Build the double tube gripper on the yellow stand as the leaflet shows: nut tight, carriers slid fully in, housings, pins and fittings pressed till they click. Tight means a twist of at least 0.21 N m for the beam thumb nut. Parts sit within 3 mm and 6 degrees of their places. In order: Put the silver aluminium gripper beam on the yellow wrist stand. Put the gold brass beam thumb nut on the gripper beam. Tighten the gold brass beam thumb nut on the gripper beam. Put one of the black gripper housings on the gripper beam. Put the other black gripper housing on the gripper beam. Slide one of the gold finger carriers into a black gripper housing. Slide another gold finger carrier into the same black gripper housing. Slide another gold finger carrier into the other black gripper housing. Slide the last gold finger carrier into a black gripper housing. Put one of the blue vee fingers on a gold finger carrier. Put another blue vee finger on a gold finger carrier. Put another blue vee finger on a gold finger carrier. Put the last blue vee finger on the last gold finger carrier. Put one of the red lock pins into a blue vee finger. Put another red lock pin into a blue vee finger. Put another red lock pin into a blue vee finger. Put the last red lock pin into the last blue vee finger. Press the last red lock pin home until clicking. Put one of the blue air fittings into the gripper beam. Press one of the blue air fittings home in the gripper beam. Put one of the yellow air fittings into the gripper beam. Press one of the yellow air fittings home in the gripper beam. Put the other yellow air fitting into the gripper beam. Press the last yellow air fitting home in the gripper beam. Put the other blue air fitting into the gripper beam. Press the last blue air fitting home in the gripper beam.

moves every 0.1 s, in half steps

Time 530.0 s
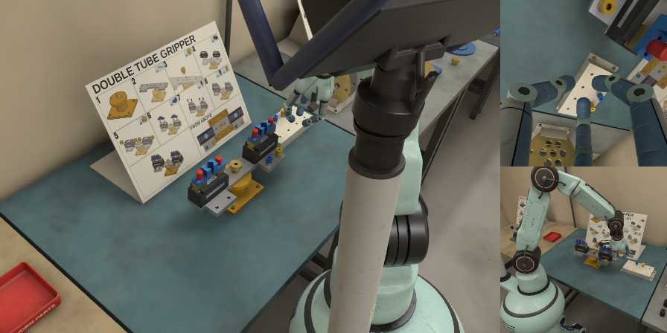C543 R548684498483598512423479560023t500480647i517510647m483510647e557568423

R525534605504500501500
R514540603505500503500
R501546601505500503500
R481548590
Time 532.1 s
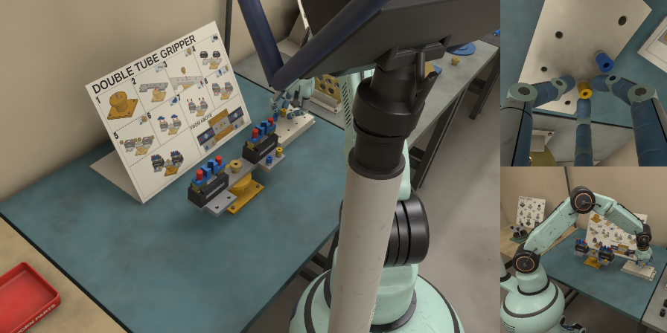C543 R542707532480597515424475560024t500480647i517510647m483510647e556593453

Rt500505500i495497500m505497500
Rt500505500i495497500m505497500
Rt500505500i495497500m505497500
Rt500501499i498499499m502499499
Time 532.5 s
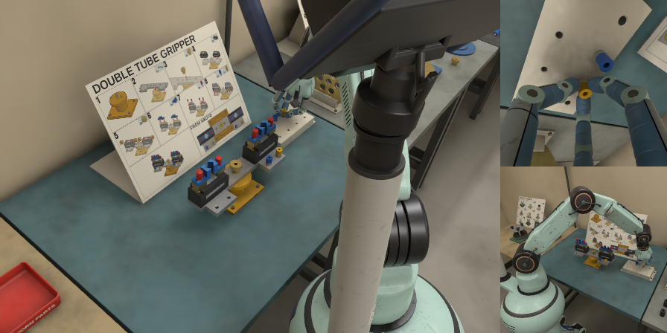C543 R542707532480597515424475560012t500486647i513507647m488507647e556593453

Rt500504497i493496496m507496496
Rt500508495i488493492m512493492
Rt500511494i485492491m514492491
Ri486493492
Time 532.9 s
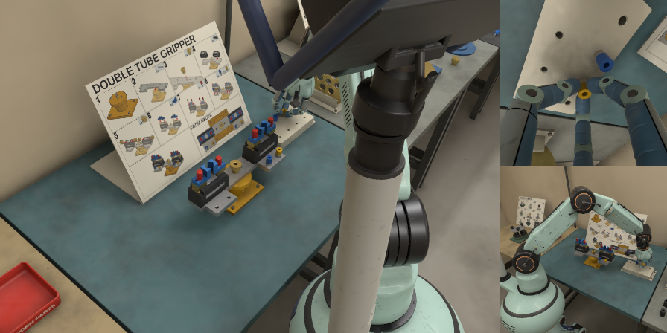C543 R542707532480597515424475560010t500487646i511506646m489506646e556593453

Rt500510495
Rm513494492
hold
R500498500
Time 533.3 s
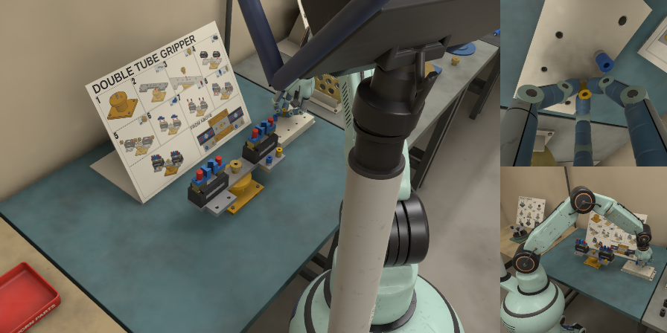C543 R542707532480597515424475560009t500487646i511506646m489506646e556593453

R500486500
R499468498
R498448492
R492434482
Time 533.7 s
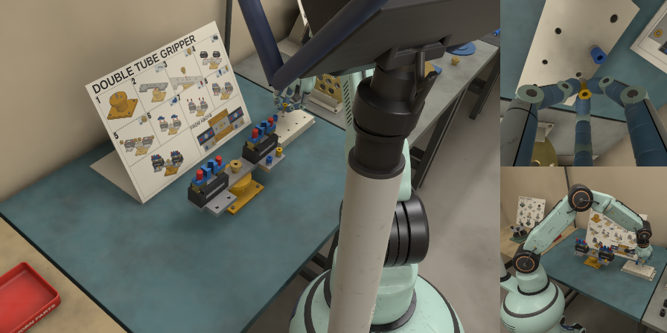C543 R542700531480597515424475560009t500488646i511506646m489506646e556590450

R483422461
R476414438
R470418419
R465430410
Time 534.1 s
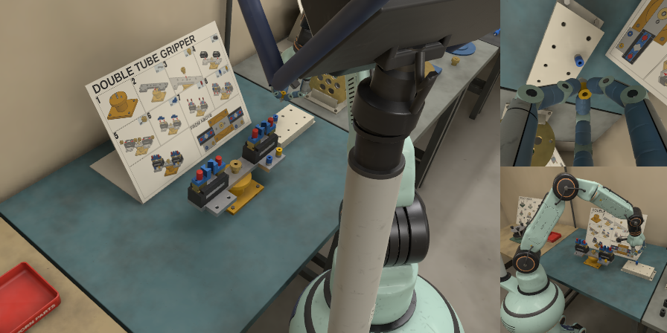C543 R538683519480597516424475560009t500488646i511506646m489506646e554576435

R461440403497500499500
R460446400
R458454396497500499500
R458462394
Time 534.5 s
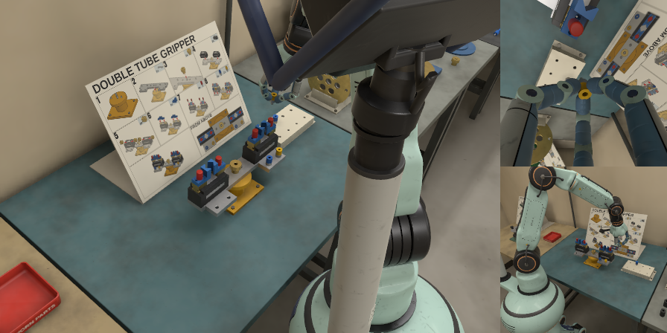C543 R529671498481597516424475560009t500488646i511506646m489506646e552564414

R456468390497500499500
R456476390
R456486388496498499500
R456496388
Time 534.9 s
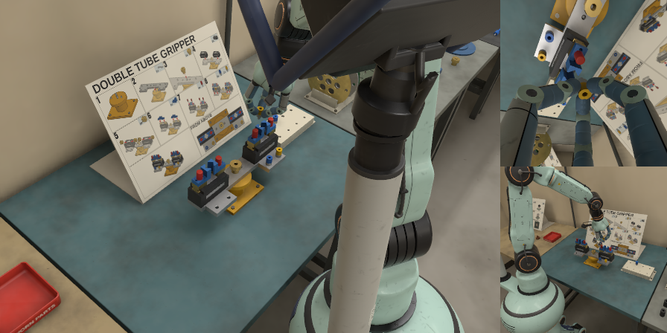C543 R520666474482597515424476560009t500488646i511506646m489506646e555558395

R456508390497500499500
R457522392497500499500
R460542400
R465562410497500499500
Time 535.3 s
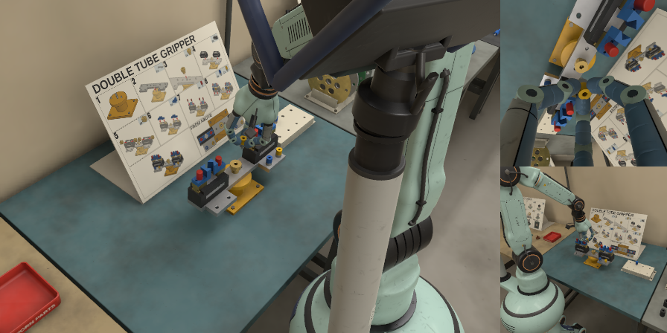C543 R511670451483597515423477560009t500488646i511506646m489506646e559556384

R472582431
R480592452
R490578474i486492491m513495493
R496554489
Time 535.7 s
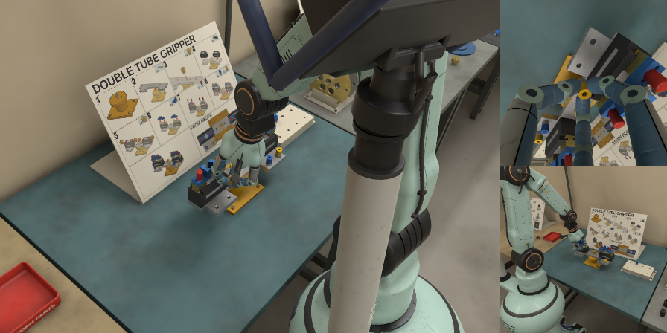C543 R506688440484598514423478560009t500488646i511506646m489506646e553558391

R499528496
hold
hold
R500500500
